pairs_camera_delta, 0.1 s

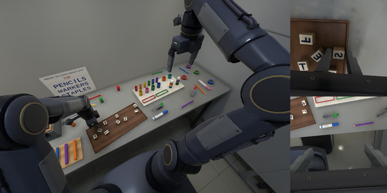R 156 -138 474, 0 65 76, 89 -35 30, 110. L -302 176 665, 0 65 76, -55 -63 54, 31. Base. Camera 648, 0 -65 -76

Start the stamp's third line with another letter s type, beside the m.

R: position x=+0 y=+0 z=+0 rotation rx=+0.1 ry=+0.0 rz=+0.0 | L: position x=+0 y=+0 z=+0 rotation rx=-0.1 ry=-0.3 rz=-0.4 grip=-31 | base forward=+0 left=+0 turn_left=+0.0
